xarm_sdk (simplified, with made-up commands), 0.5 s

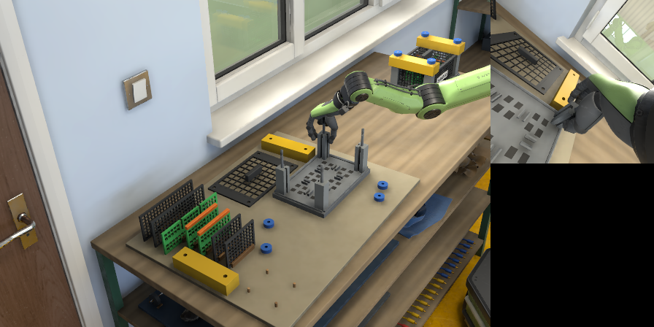R 503 -645 98, -4 -1 -100, 5 -100 1, 38, tips 14 20 124, 24 73 125, 6 74 126, -10 40 66. Base. Camera 1819 178 1037, -63 -55 -55, -63 78 -6
arm.set_servo_cartesian([503.4, -645.0, 98.5, 179.6, 2.1, 3.0])
arm.set_gripper_position(339)
arm.move_thumb(14.4, 20.3, 124.1)
arm.move_index(24.2, 73.2, 125.2)
arm.move_middle(5.9, 73.9, 125.7)
arm.move_ring(-9.9, 40.2, 66.0)
base.move(0.0, 0.0, 0.0)

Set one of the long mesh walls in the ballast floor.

arm.set_servo_cartesian([503.3, -644.1, 155.7, 179.5, 2.1, 2.9])
arm.set_gripper_position(340)
arm.move_thumb(14.5, 19.5, 124.1)
arm.move_index(24.2, 73.3, 125.2)
arm.move_middle(5.8, 74.0, 125.7)
arm.move_ring(-9.9, 40.3, 65.6)
